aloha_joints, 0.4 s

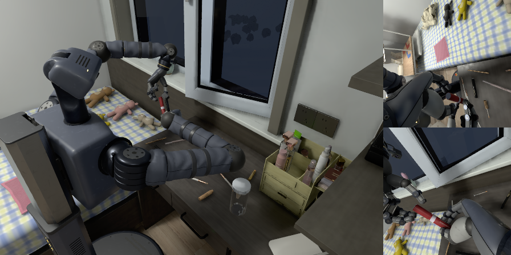R joints 77 33 -86 124 27 -57 145, 497 72 209, 11 87 -47, 96 -22 -17, 12, tips 16 31 124, 25 58 126, 6 58 125, -10 43 56, -22 42 51. L joints 121 17 -126 65 143 -110 147, 518 123 282, -26 -51 -82, 52 -79 32, 34, tips 15 -23 124, 24 -71 125, 7 -72 125, -10 -40 66, -22 -39 59. Torso joints 605. Base. Camera -239 -703 880, 63 52 -57, 64 -77 0
[2.115, 0.289, -2.195, 1.128, 2.504, -1.925, 2.557, 0.35, 0.015, -0.023, 0.124, 0.024, -0.071, 0.125, 0.007, -0.072, 0.125, -0.010, -0.040, 0.066, -0.022, -0.039, 0.059, 1.346, 0.583, -1.503, 2.160, 0.470, -0.998, 2.528, 0.12, 0.016, 0.031, 0.124, 0.025, 0.058, 0.126, 0.006, 0.058, 0.125, -0.010, 0.043, 0.056, -0.022, 0.042, 0.051, 0.605, 0.000, 0.000, 0.000]

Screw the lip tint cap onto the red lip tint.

[2.113, 0.290, -2.194, 1.128, 2.502, -1.921, 2.558, 0.27, 0.015, -0.027, 0.124, 0.024, -0.067, 0.125, 0.007, -0.067, 0.125, -0.010, -0.040, 0.066, -0.021, -0.039, 0.059, 1.346, 0.583, -1.503, 2.160, 0.470, -0.998, 2.528, 0.00, 0.018, 0.048, 0.119, 0.022, 0.049, 0.122, 0.006, 0.051, 0.122, -0.010, 0.044, 0.056, -0.021, 0.041, 0.051, 0.605, 0.000, 0.000, 0.001]
